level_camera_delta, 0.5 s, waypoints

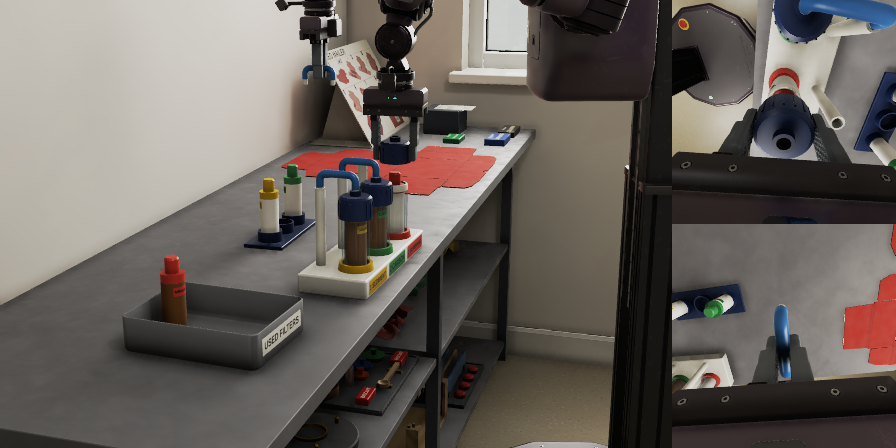R -37 281 2200, 0 100 0, 36 0 93, 11. L 105 388 1854, 0 100 0, -96 0 28, 57. Base. Camera 582, 0 27 96, 100 1 0

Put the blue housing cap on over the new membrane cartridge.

R500500500501500500490 L500514500500500500490 B500500500
